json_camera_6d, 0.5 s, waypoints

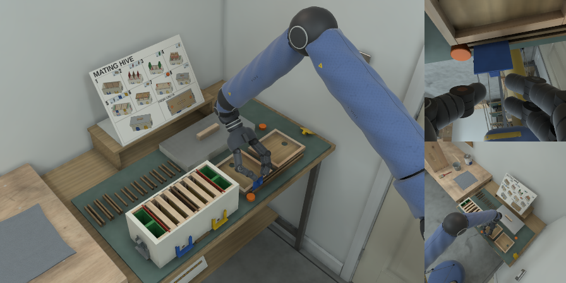R 166 111 1499, 46 89 6, 84 -46 30, 21, tips 0 -22 176, 15 20 178, -15 22 178. Base. Camera 1189, -1 -75 -66
{"arm": {"position": [0.166, 0.111, 1.499], "rotation": [-0.294, 0.086, 0.952, 0.837, -0.457, 0.300], "gripper": 0.021, "thumb": [0.000, -0.022, 0.176], "index": [0.015, 0.020, 0.178], "middle": [-0.015, 0.022, 0.178]}, "base": [0.000, 0.000, 0.000]}

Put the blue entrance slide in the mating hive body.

{"arm": {"position": [0.171, 0.112, 1.494], "rotation": [-0.377, -0.250, 0.892, 0.899, -0.333, 0.286], "gripper": 0.015, "thumb": [0.000, -0.020, 0.176], "index": [0.015, 0.018, 0.178], "middle": [-0.015, 0.020, 0.178]}, "base": [0.000, 0.000, 0.000]}
